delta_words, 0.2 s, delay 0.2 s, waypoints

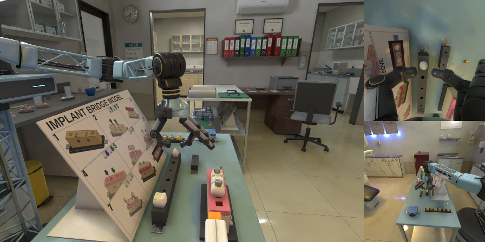R -26 287 634, 6 100 -1, 99 -6 -11, 31, tips 0 -28 158, 30 125 157, 0 26 160, -30 125 157. Camera 1224, 0 29 96, 100 1 0

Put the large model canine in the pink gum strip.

R right 2 down 28 close 1t500500500i500501499m500500500r500500501
